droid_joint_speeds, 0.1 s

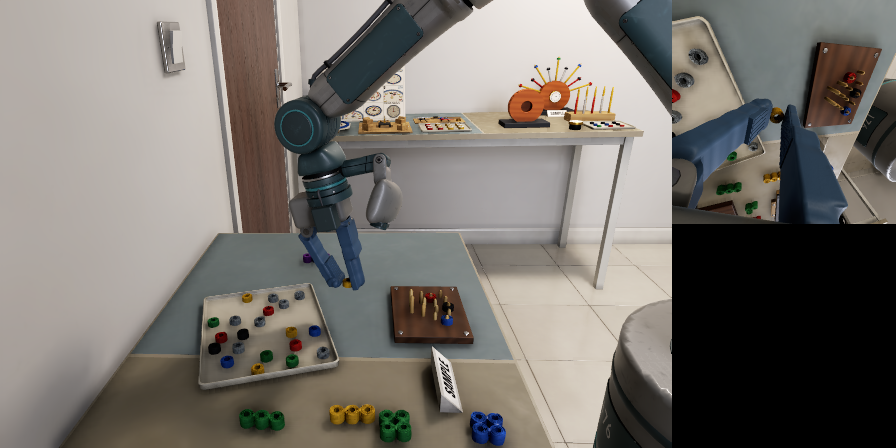R joints 11 35 96 -1 63 -95, 535 -103 72, -25 3 -97, -96 10 25, 16. Torso joints 72. Base. Camera 426 544 432, 19 -91 -38, -98 -19 -3

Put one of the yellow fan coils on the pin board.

[0.12, -0.41, 0.71, -0.04, -0.30, -0.09, 0.86, 0.000, 0.000, 0.000, 0.00]
